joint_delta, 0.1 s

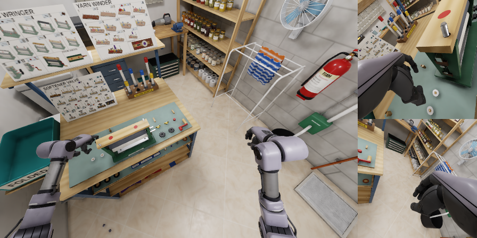R joints 13 21 126 14 -98 17, 490 -356 291, 5 -2 -100, 99 -14 5, 16, tips 15 31 124, 22 63 125, 5 62 125, -11 40 66, -27 38 59. L joints 12 43 83 52 -63 -16, 518 536 139, -3 0 -100, -99 16 3, 21, tips 16 -22 108, 23 -72 109, 5 -43 74, -11 -40 66, -27 -37 59. Torso joints 649. Base. Head 0 55. Camera 232 0 852, 57 0 -82, 0 -100 0

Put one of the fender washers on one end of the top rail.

R500499500499500499500t500500500i500500500m500501501r500500500l500500500 L504491408565554361499t499500500i500501500m500500501r500500501l500500501 B500500500
